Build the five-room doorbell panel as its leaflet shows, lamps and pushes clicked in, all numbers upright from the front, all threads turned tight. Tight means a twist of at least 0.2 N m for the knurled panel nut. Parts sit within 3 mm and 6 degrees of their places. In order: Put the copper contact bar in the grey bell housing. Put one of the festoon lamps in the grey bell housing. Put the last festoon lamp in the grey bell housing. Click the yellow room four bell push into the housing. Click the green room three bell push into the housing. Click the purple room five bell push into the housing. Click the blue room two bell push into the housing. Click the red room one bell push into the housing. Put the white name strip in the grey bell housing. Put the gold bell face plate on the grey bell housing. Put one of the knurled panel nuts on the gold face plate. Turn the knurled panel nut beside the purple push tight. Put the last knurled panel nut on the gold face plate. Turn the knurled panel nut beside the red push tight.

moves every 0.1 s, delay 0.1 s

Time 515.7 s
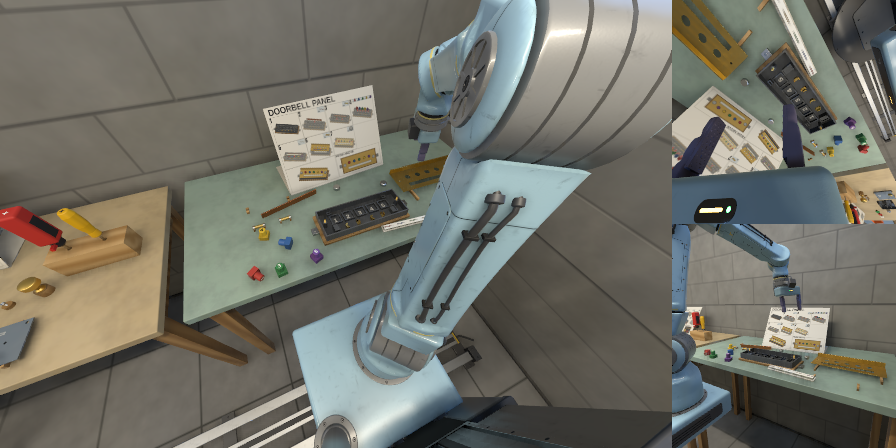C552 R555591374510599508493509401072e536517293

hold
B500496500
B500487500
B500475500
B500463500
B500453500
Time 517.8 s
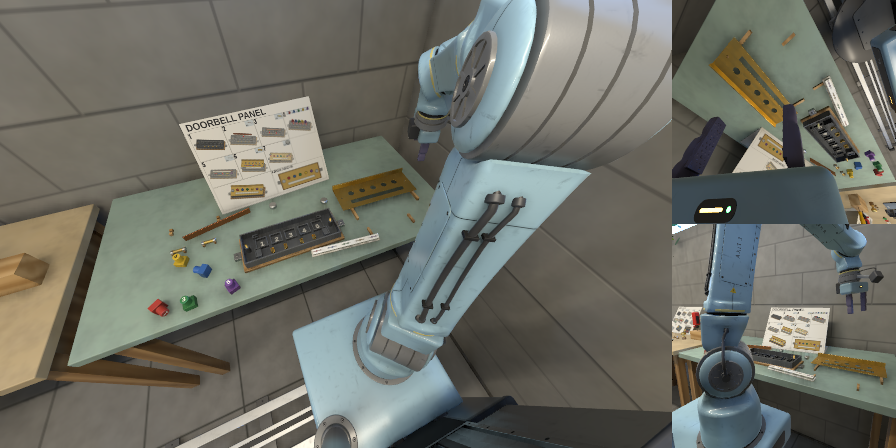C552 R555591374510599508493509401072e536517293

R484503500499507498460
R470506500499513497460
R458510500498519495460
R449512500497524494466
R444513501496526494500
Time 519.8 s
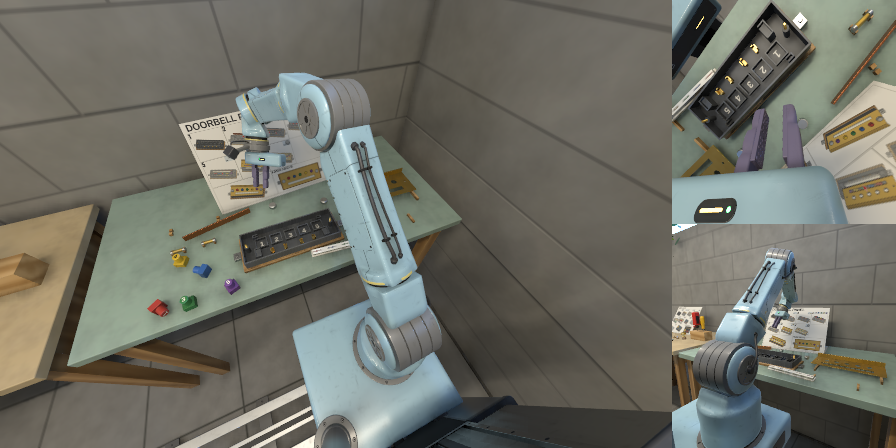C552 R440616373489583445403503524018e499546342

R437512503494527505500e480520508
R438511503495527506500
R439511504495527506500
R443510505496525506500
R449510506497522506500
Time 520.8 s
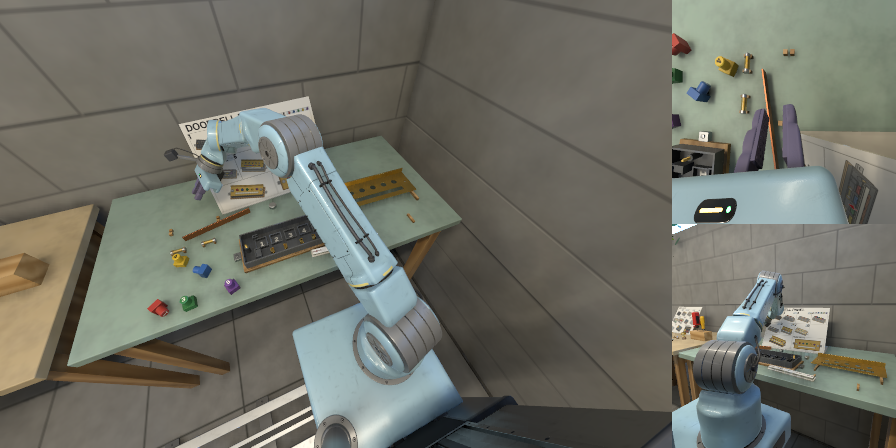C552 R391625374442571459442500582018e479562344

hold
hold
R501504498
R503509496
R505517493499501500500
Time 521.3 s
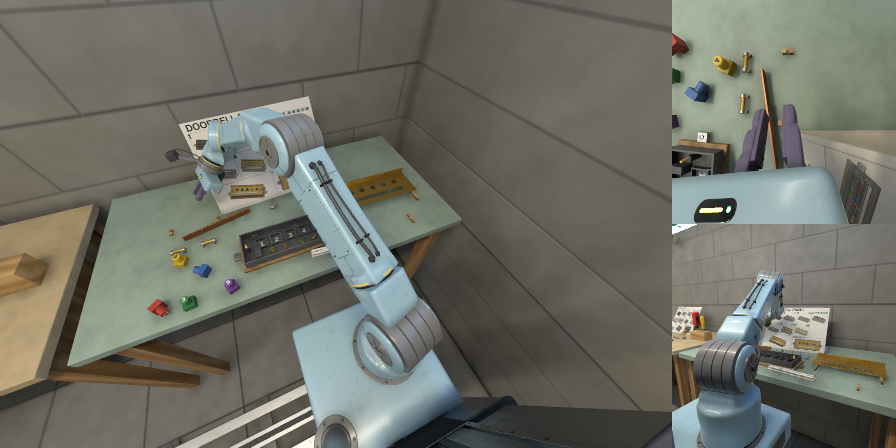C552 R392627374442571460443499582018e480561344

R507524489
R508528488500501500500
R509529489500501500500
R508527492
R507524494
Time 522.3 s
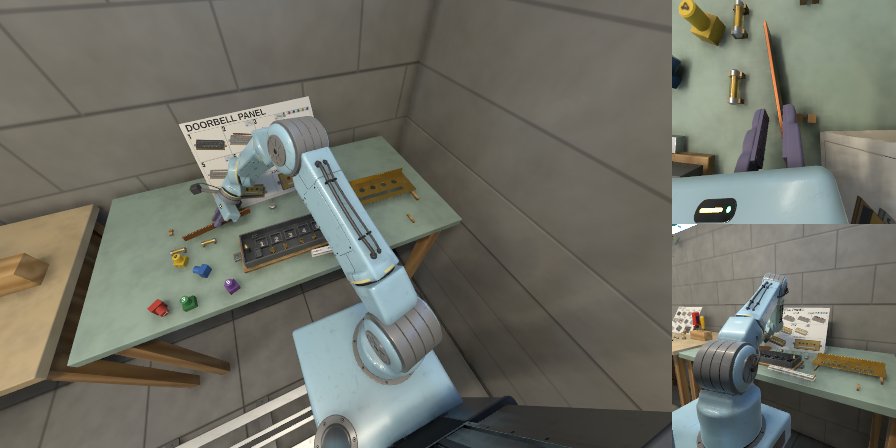C552 R399650366441570460444500583018e482564348

R501501499
hold
hold
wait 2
R500499500500500500482
hold
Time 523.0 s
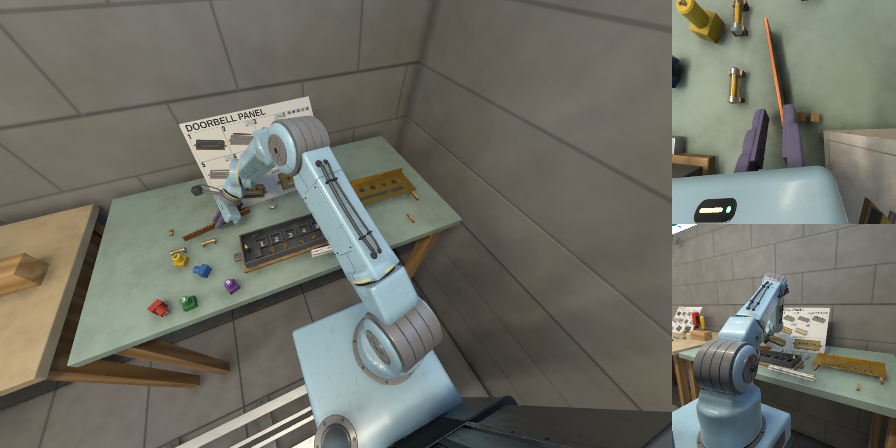C552 R399650366441570461445500583018e482564348

R500500500
hold
hold
hold
R500500500
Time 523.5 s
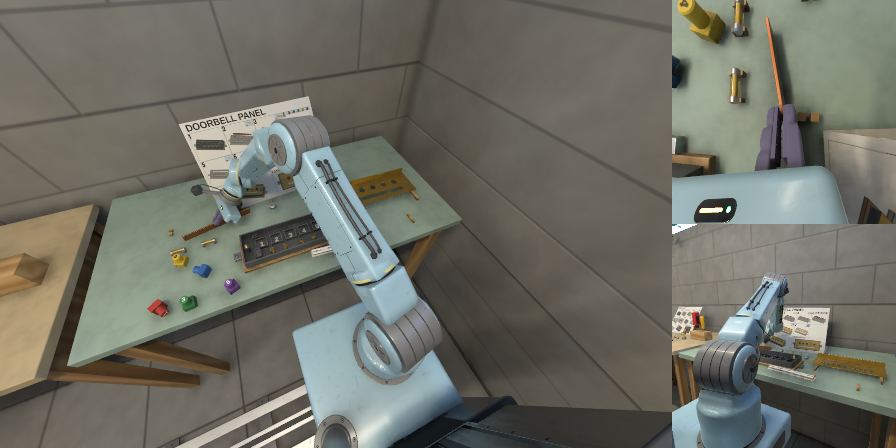C552 R399650366441570461445500583003e482564348

R500495500
R500488500
R501476500
R504469500
R514470499500501500500
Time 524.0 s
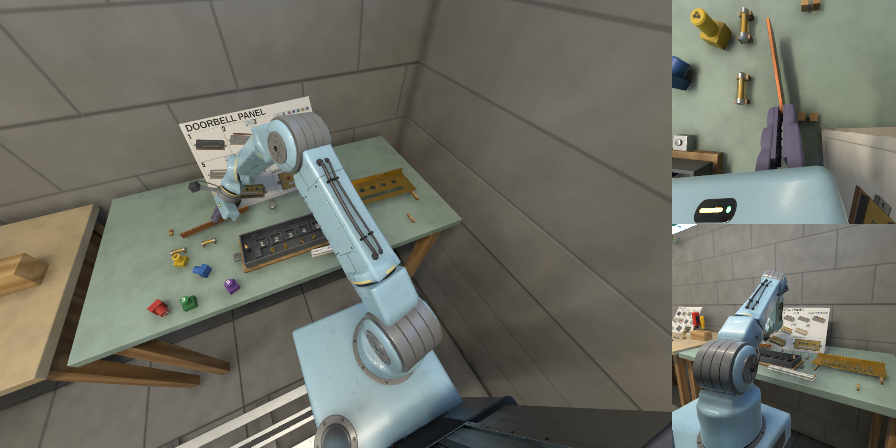C552 R399645366441570461445500583003e483561346

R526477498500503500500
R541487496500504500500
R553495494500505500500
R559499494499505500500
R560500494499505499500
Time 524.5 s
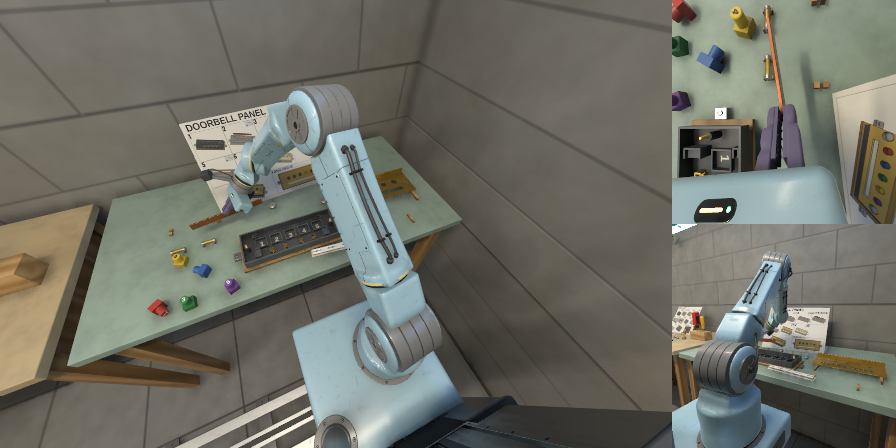C552 R417635364438570465450499587003e497547341

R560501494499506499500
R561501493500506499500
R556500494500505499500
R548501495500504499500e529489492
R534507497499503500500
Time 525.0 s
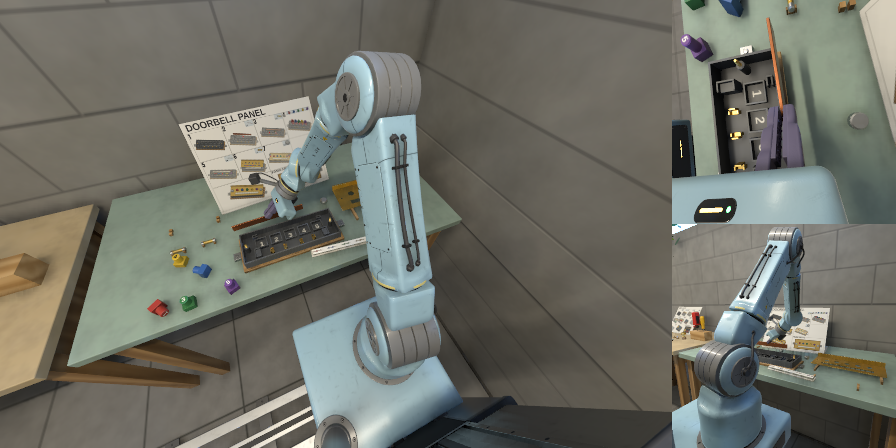C552 R449635361436571472460500592003e516535335

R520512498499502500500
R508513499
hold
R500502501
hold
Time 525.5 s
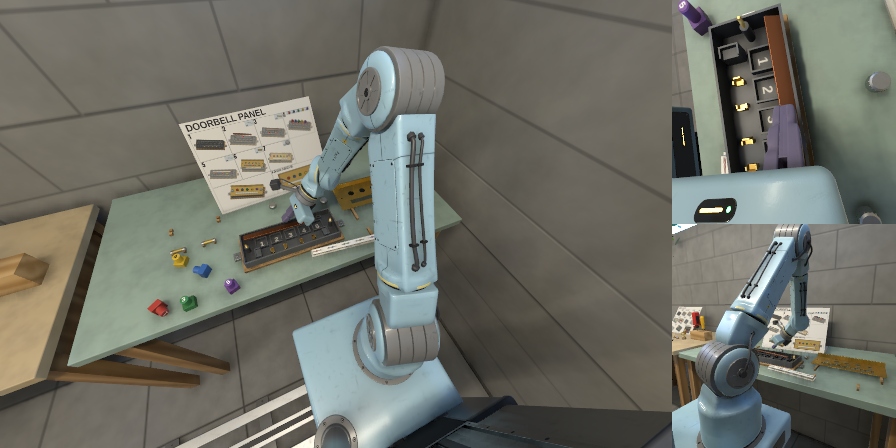C552 R460639360435571473463501593000e522535337

R500500500
R499501499
R497502498
R494505496
R491508494500499500500
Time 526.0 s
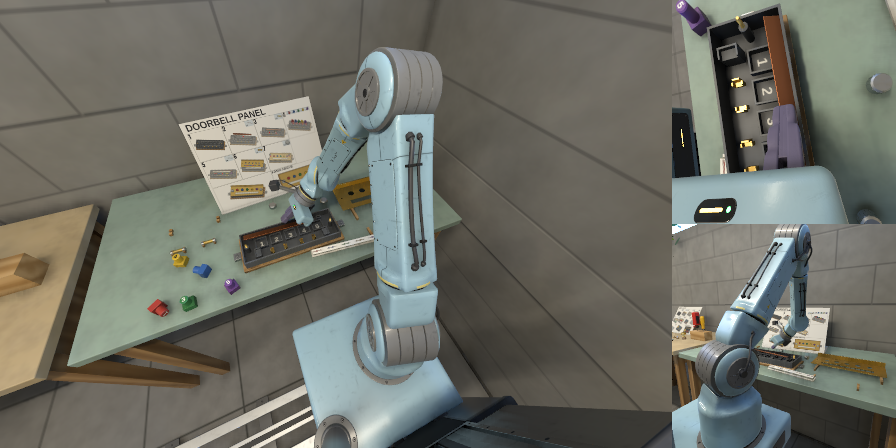C552 R459640360435571473463501593000e522536337

R489509494
R490509494
R493508495
R496506498499500500500
R498504499
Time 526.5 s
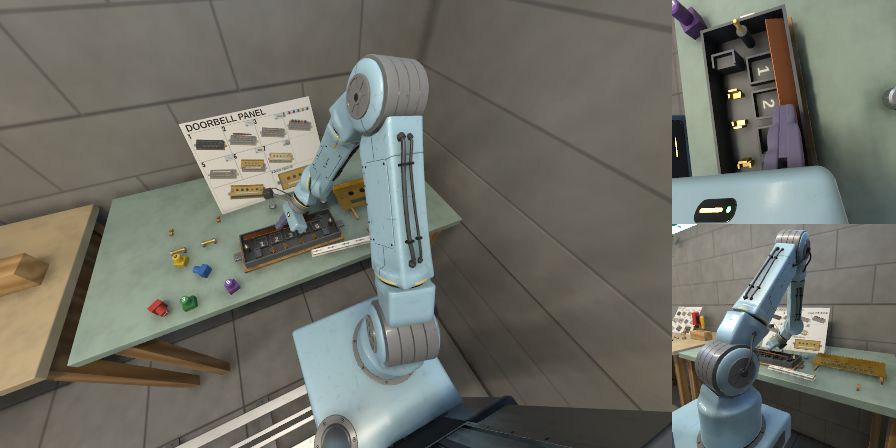C552 R454645356435571472462502593000e519539341

R500503500
hold
hold
R500501500
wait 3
R500502500
hold
R500501500
hold
hold
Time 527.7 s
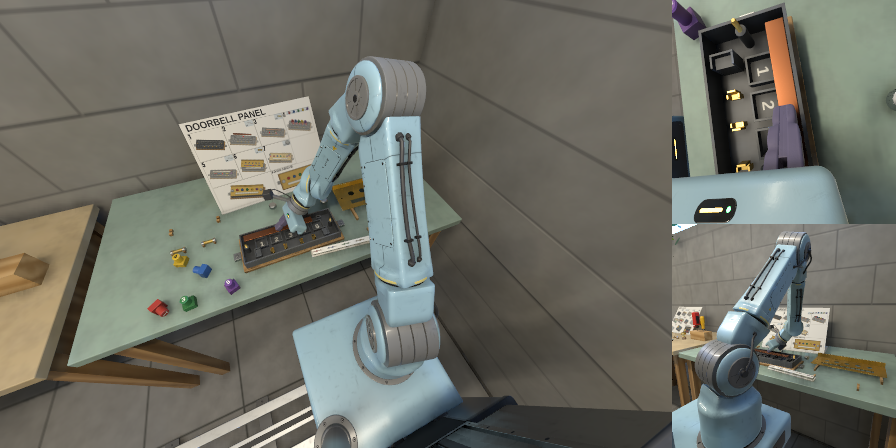C552 R454645356435570472462502593000e518539341

R501502499
R501501498
R502501497
R501501497
R501502497
R501501497
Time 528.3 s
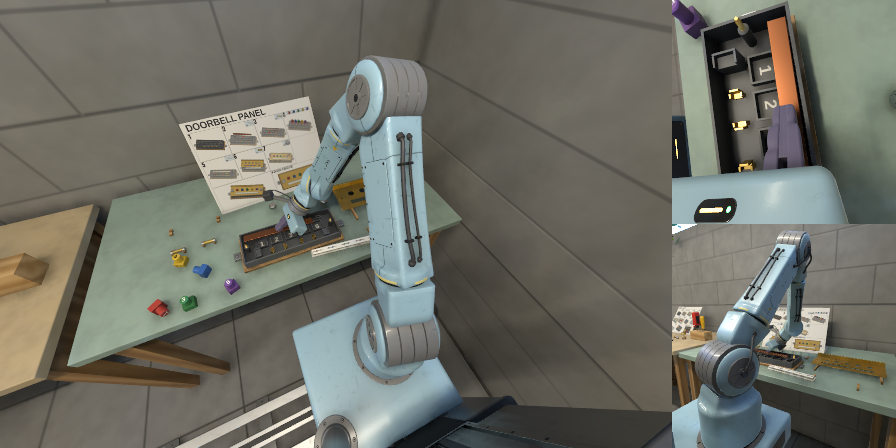C552 R454645356435570472462502593000e519539341

R501501497
R501501497
R501501497
R501501497
R501501497
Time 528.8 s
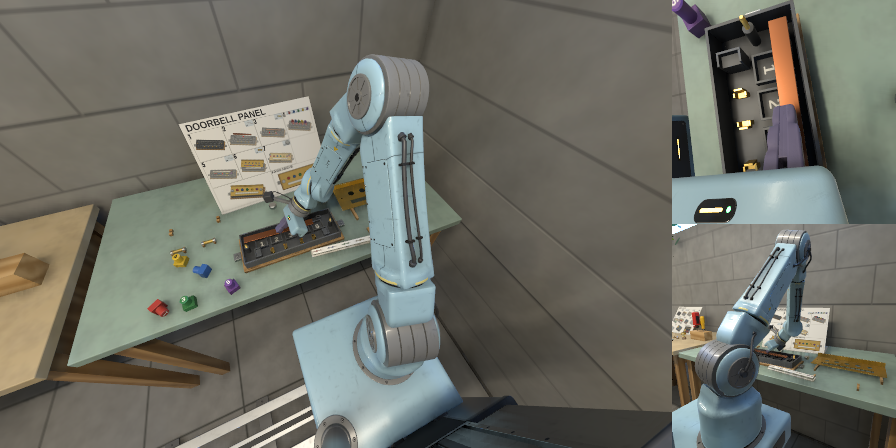C552 R455645354435571472462502593000e519539341

R501501497
R501501497
R501501497
R501501497
R501501498
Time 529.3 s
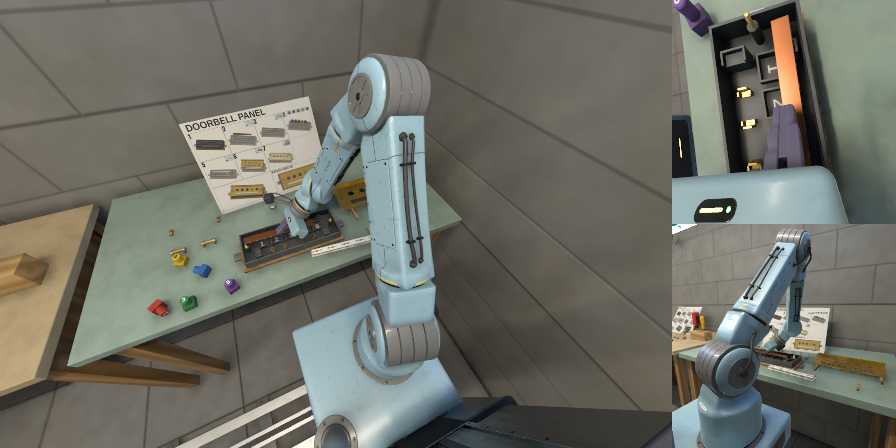C552 R455645353435571472462502593000e519538340

hold
hold
hold
R500501499
R500501498500499500500
R501501498500498500500
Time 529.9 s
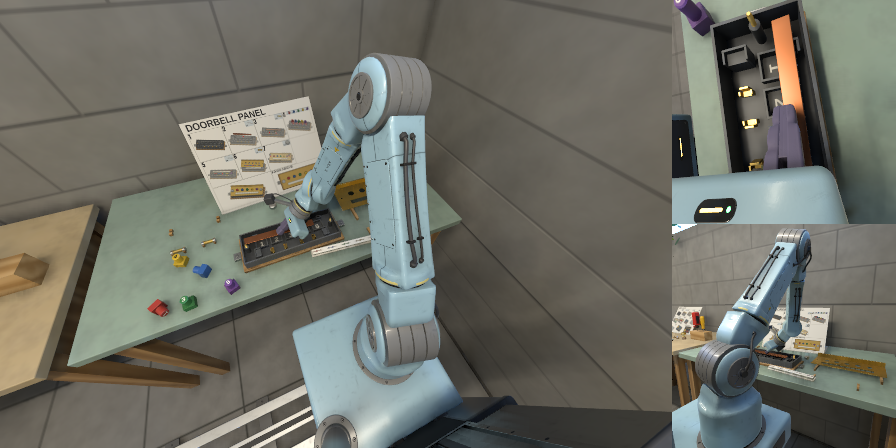C552 R455645352435571472462502592000e520538340

R501501498500498500500
R500501498
R500501497500498499500
R501501498
R500500499500499500500
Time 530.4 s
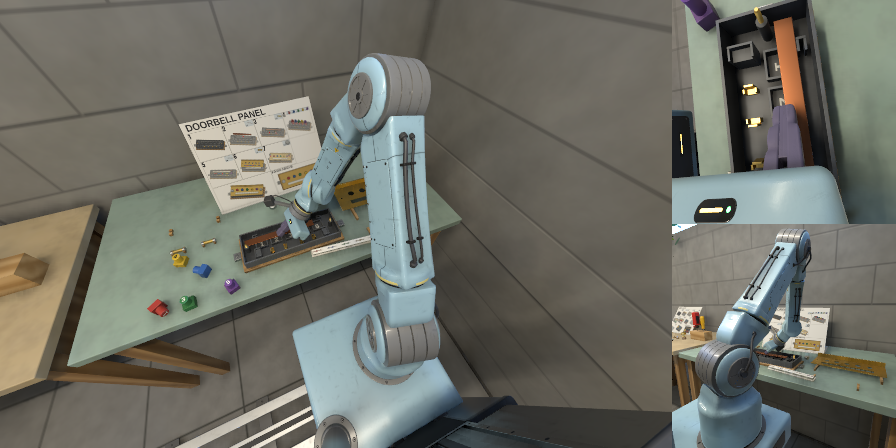C552 R456646351436571470459502591000e519538340

R500500500
R500501500
hold
hold
R500499500500500500520
R500497501
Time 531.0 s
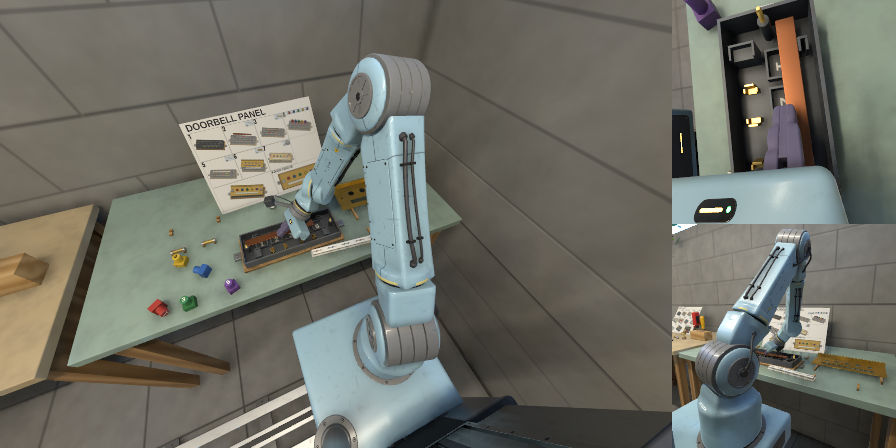C552 R456646351436571469458502591000e519538340

R501495502
R503495504
R506497509500501500500
R508500514500502500500
R510501516
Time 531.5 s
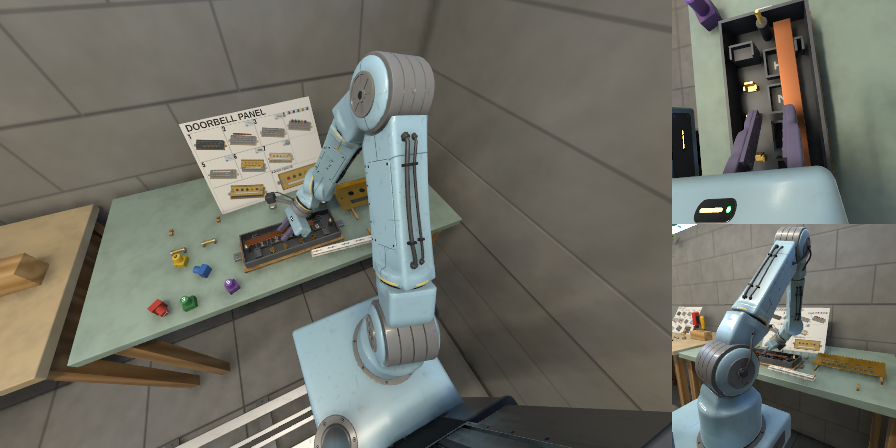C552 R457644353436571470459502591026e520537339

R510501515500501500500
R507502512500501500500
R505503508500501500500
R502503504
R501502501
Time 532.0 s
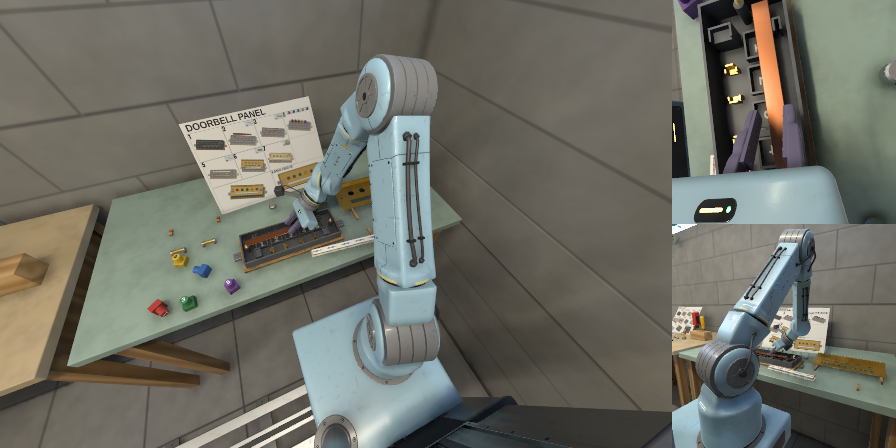C552 R462645360435571471461502592026e523539342

hold
hold
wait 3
R499501500
R499503499
R499505499
